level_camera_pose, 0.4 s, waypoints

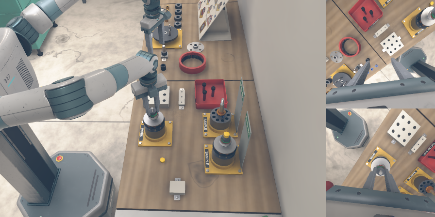R -103 923 791, 0 100 0, 91 0 42, 30. L -86 843 1110, 0 100 0, -55 0 -83, 80. Base. Camera 1094, -5 76 65, 100 6 0
R474731448500600500591500542030 L478711528500600500445500417080 B500500500

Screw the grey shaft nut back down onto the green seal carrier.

R474731448500600500592500539052
